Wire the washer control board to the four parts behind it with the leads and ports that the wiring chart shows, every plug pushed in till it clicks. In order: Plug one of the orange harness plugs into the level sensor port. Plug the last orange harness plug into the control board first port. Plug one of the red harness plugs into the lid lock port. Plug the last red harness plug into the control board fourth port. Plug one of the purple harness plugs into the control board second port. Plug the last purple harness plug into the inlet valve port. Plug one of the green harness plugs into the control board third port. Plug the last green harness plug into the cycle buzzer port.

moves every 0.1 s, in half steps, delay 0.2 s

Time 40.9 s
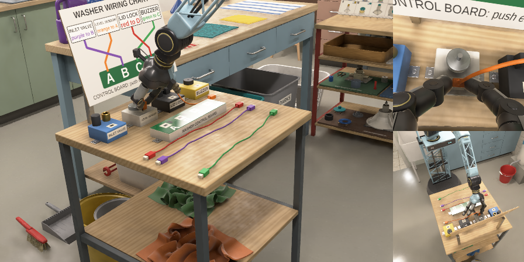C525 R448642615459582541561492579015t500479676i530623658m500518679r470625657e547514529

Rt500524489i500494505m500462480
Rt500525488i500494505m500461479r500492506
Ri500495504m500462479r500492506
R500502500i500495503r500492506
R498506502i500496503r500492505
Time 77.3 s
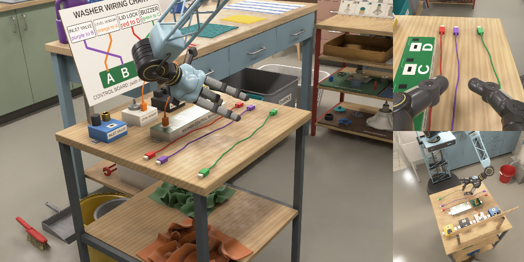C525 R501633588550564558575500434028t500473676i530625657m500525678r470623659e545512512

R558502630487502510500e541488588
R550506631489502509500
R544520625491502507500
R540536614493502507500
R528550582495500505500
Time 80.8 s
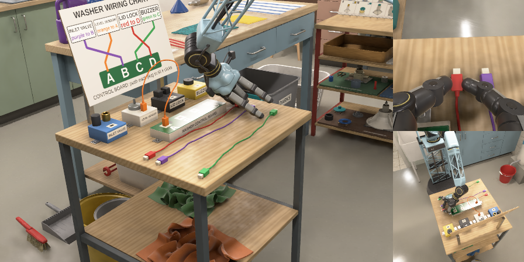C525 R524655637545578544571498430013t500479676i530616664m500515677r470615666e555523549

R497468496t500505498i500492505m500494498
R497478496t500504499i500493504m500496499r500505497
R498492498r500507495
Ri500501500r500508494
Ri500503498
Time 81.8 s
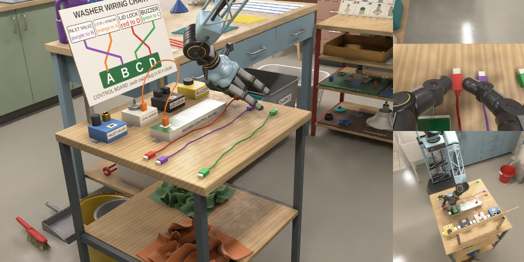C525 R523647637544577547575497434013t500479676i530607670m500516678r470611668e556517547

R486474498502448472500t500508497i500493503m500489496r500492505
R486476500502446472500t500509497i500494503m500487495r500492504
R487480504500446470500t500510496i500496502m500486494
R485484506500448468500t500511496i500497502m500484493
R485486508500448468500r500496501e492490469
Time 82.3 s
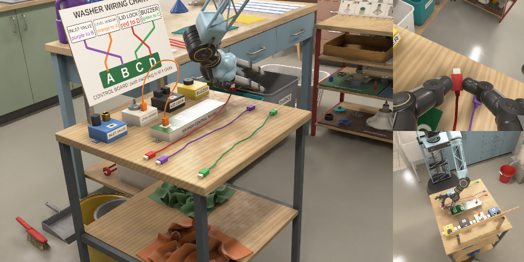C525 R519639637536567565593478471012t500480676i530598675m500515678r470599674e555511539

R487486508502448468500e492490469
R489488509502450468500i500499500r500498501e495490473
R489490511500450466500e497490479
R488492515500450466500
R488492515500450466500
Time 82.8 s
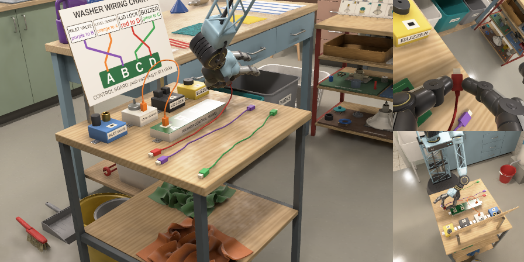C525 R515636640521559578586451514012t500480676i530595676m500515678r470595676e554508532

R490492515502450466500
R490492515502450466500
R490494513503452464500
R490494515505452464500
R490494517504452466500
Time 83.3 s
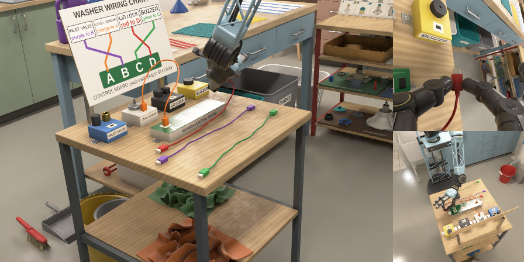C525 R512634644502554584553428545012t500480676i530595676m500515678r470595676e554506528

R490494517504454466500
R492494517506454467500
R490496515506454467500
R490496515508454467500
R490496517508454467500
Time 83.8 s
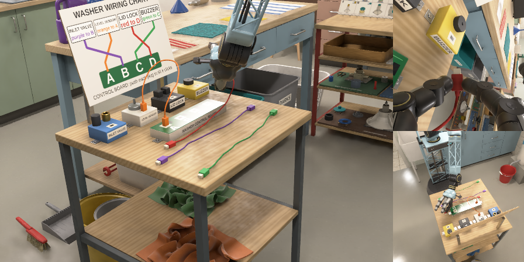C525 R508633648484552584506416554012t500480676i530595676m500515678r470595676e555505528

R488496517510454467500
R486494516510454467500
R484494514512454467500
R482494514514454468500
R482496514514454468500
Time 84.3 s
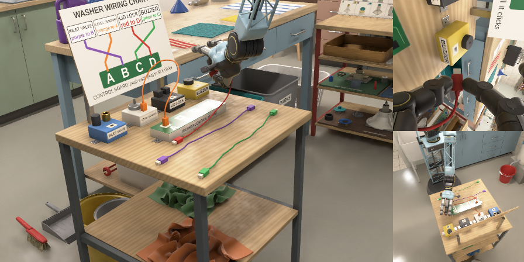C525 R505632651467553578460417539012t500480676i530595676m500515678r470595676e559503535

R482496512516454468500
R481496510516454468500
R479496507518454468500
R477494507520454468500
R477496505520454468500
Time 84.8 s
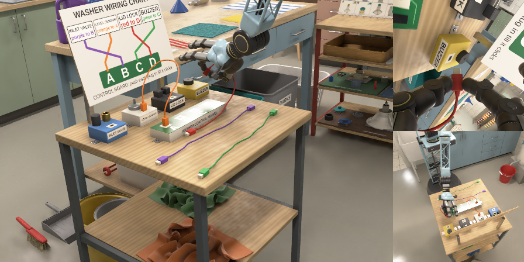C525 R499631654453554570427432504012t500480676i530595676m500515678r470595676e564502542

R476496501522454469500
R476496499522454469500
R474496495524454469500
R473496492524454471500
R471496490524454471500
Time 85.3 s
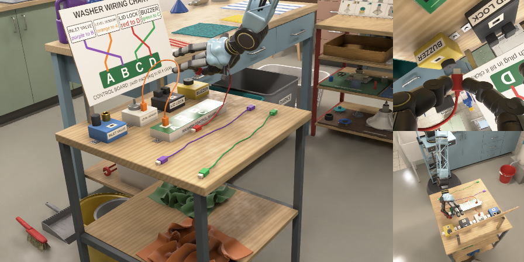C525 R494630654444556560418456465012t500480676i530595676m500515678r470595676e567502547

R469496488524456471500
R464498483521458479500
R455502474514462486500
R444510465507476493500
R435516455
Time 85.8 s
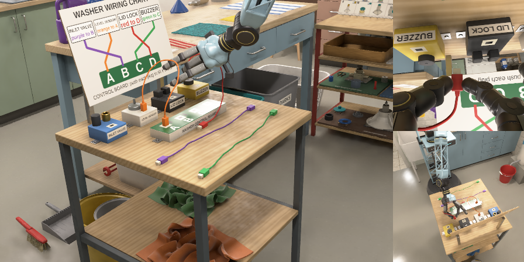C525 R485630650436560548434489425012t500480676i530595676m500515678r470595676e568502549

R443528456
R463532471t500507498i500499500m500489496r500499500
R485530488t500506498m500491497
R493522495t500505499i500501500m500493498r500501500
R496514498i500504499r500504499
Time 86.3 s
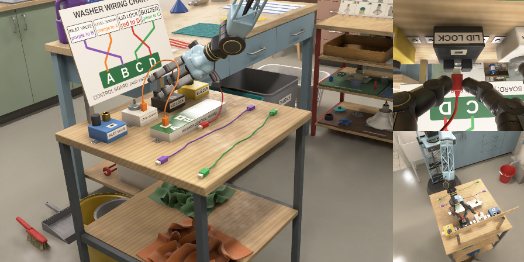C525 R472636641434560544440492421012t500479676i530594676m500515678r470594676e562507546

Ri500504498r500504498
Rt500505498i500503498r500503498
hold
hold
R502504500494504499500
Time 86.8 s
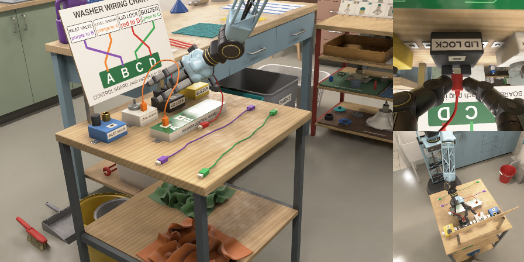C525 R471638641433560544440492421013t500479676i530598674m500515678r470598674e560510546

R502510500488510498500
R502512500490508499500
R500512500
R500508498
hold
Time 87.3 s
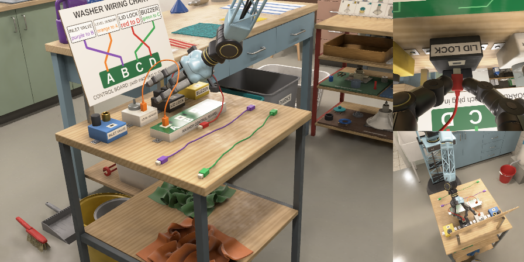C525 R472640641436563544436488424013t500479676i530599674m500515678r470599674e561510548

hold
hold
R500502500500504500500
R500504500500508502500
R498506498500508502500
R500506500500504500500i500501500m500491496r500501500
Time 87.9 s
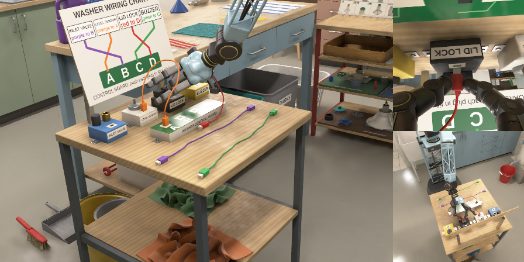C525 R472641641436563544435487425013t500479676i530599674m500515678r470599674e560511547

R500506500i500500501m500492497r500500501
hold
R500504498
Ri500500499r500500499
hold
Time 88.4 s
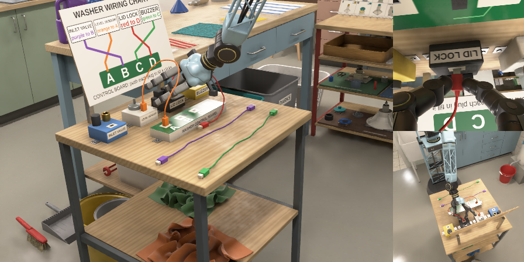C525 R472643641437563546433487427012t500479676i530599674m500515678r470600674e558512545

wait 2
Rt500507497i500500501m500490496r500499501
R500502500i500498502m500489495r500497502
Rt500508497i500496502r500496502
R500502500i500496502m500489496
R500504502
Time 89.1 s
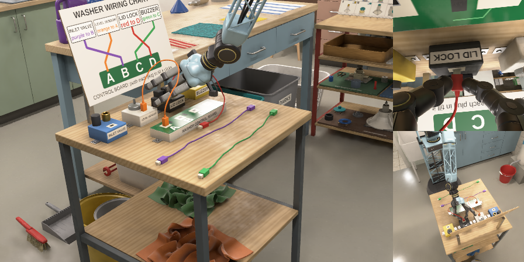C525 R472643640437563546433487427012t500480676i530600674m500515678r470599674e558512545

R500506502
R500508502t500509497i500499500m500486495r500499501
R500508500t500511496m500484493
Rt500512495m500482492
Rt500514495m500480491
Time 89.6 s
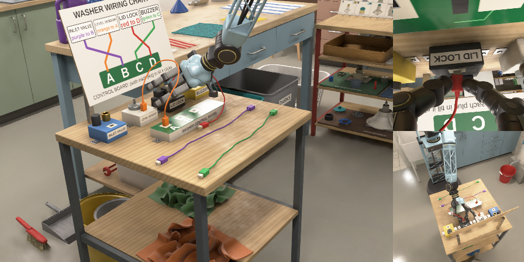C525 R472644641437563546433487427012t500480676i530595676m500515677r470596676e558513545

Rt500515494m500478490
R500502502t500516494m500477490
hold
hold
R500502500t500508497m500488495
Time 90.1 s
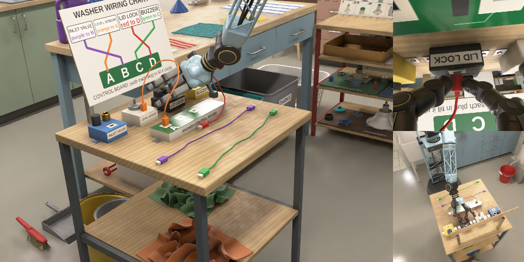C525 R472644641437563546433487427010t500480675i530595676m500514677r470595676e558513545

Rt500499500m500499500
Rm500501500
Rt500499500
Rt500499500
Rm500501500
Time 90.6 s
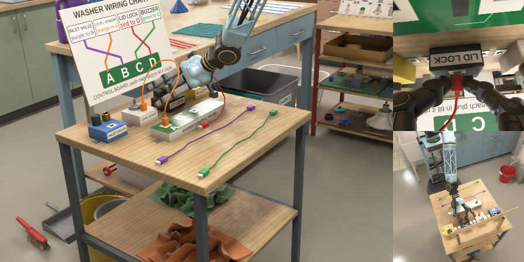C525 R472644640437563546433487427014t500479676i530595676m500516678r470595676e558513545

Rt500496500m500504500
Rt500495500
hold
R500498500t500499500i500513493m500503500r500513493
R500498500498498498500t500501500i500520489m500503500r500519489
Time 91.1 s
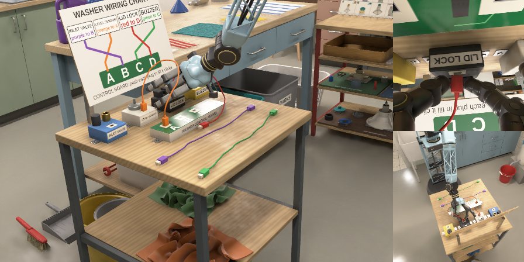C525 R472644641437563546433487427021t500475676i530595676m500519677r470595676e558513545

R500498502495496493500r500520488
R499498504493496489500i500514490r500517488
R498496504492494487500i500512491r500512491
R498500500492494487500r500508494
R501496506492494487500i500506495
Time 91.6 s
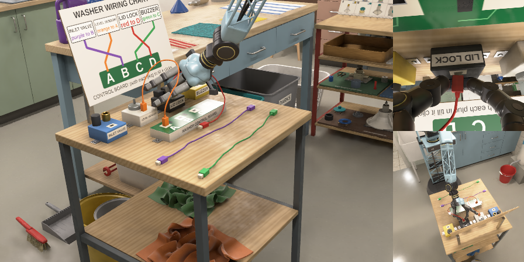C525 R471644641440568543434488426024t500475676i530616663m500522678r470618662e561512550

R500500502492494487500r500501499
R499498504491494489500r500502498
R499494504491494491500i500503497e588524598
R499488510493496493500e581530587
R499492508493496491500e567534573
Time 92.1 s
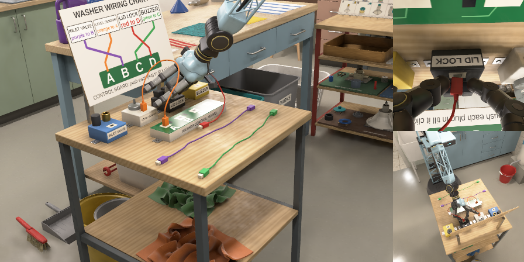C525 R471644641446577535436491423024t500475676i530621660m500523678r470623659e577511568

R497494506493494491500e557538562
R499496504i500504496
hold
hold
hold
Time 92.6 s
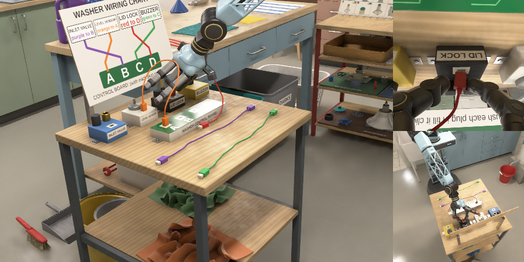C525 R471642643450581530439492422024t500475676i530622659m500523678r470623659e591518584

hold
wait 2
Rt500502500i500503497m500499500r500502498
Rt500504500m500496500
Rt500504500
Rt500504500m500496500
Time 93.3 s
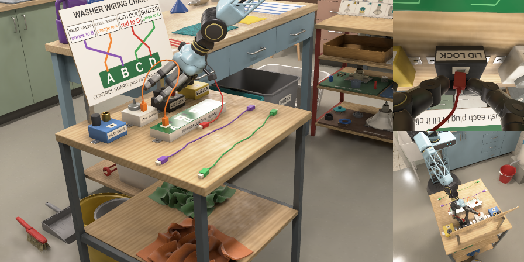C525 R471642643450581530439491422024t500475676i530622660m500522678r470623659e592519585

Rt500504500m500496500
Rt500504500m500501500
Rt500505498i500503497m500492497r500502498
Rt500514494i500499500m500477490r500499501
Rt500522490i500496503m500465483r500495504
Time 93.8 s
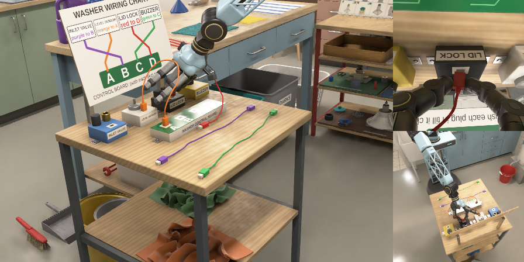C525 R471642643450581530439491421016t500480676i530621660m500519678r470622659e592518585

R498500498t500523489i500494505m500464481r500492506
R498500498i500495504m500465482r500491507
R498500498i500496503r500492506
R496502498r500492505
R498506498i500497502r500495503
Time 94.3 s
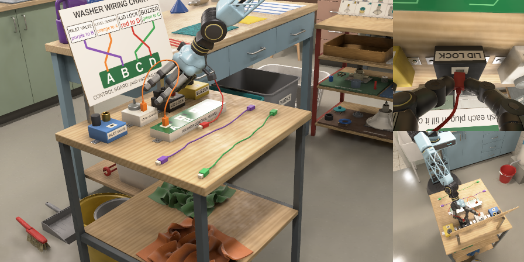C525 R471642643450581530439491422011t500482675i530612667m500517677r470614666e591519584

R498510500r500496502
R498512500498500498500r500494503
R498516500
R498518500i500498501r500494503
R498520498r500494503
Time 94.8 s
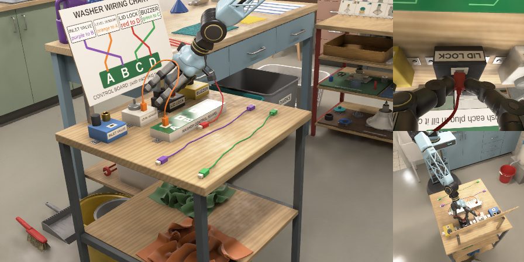C525 R470643643450581530439492422011t500483674i530608670m500517677r470605672e591519585

R498520500
Ri500497502r500496502
R500508500
R500504498
R500502498
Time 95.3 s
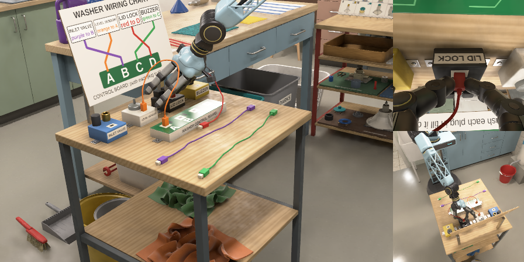C525 R470644643451582530439492421011t500483674i530606671m500518677r470597675e590520585

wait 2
Rt500520491i500502499m500466483
Rt500511495i500508495m500477490r500509495
Rt500498500i500514490m500496498r500517490
Rt500491501m500506500r500527482
Rt500490502m500508501r500521485
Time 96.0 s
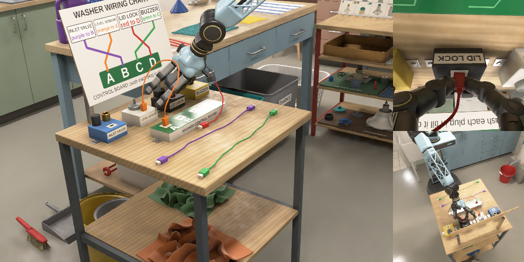C525 R470644643451582530439492421011t500483674i530607671m500518677r470597675e591520585

R500502502t500491502i500505496m500508501
Rt500495501i500505496m500504501
Rt500499500i500505496m500501500
R502498498i500505496m500499500
R507496495i500505495
